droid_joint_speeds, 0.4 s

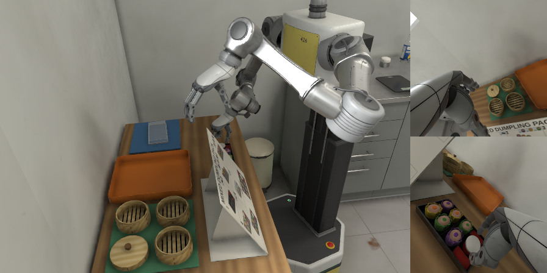R joints 3 37 -59 128 -15 -82 69, 409 -154 900, 2 0 -100, 100 -2 2, 29, tips 14 20 134, 17 82 135, 7 47 76, -11 45 67. L joints 63 64 -35 124 64 -98 63, 624 256 1329, 0 0 -100, -100 0 0, 104, tips 9 10 133, 25 -112 135, 7 -113 135, -11 -113 131. Torso joints 891. Base. Camera 921 1012 1769, -29 -79 -55, -92 38 -6

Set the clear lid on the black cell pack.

[0.18, 0.21, 0.33, 0.24, 0.46, -0.20, -0.09, 0.73, 0.000, 0.000, 0.000, 0.000, 0.000, 0.000, 0.000, 0.000, 0.003, 0.000, -0.004, 0.004, 0.00, 0.00, 0.00, 0.00, 0.00, 0.00, 0.00, 0.00, 0.000, 0.000, 0.000, 0.000, 0.000, 0.000, 0.000, 0.000, 0.000, 0.000, 0.000, 0.000, 0.001, 0.000, 0.000, 0.000]
